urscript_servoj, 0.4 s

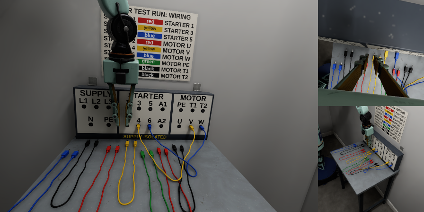R joints 27 43 113 19 20 -70, 710 -306 112, 14 5 -99, 43 -90 1, 22. Torso joints 201. Base. Camera 155 -617 337, 93 27 -24, 29 -95 7
servoj([0.4728, 0.7459, 1.9680, 0.3386, 0.3419, -1.2304])
rq_move(223)
set_torso([0.201])
set_base([0.000, 0.000, 0.0000])

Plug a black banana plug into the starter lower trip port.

servoj([0.4053, 0.7549, 2.1242, 0.5664, 0.2026, -1.4131])
set_base([0.000, 0.000, 0.0003])
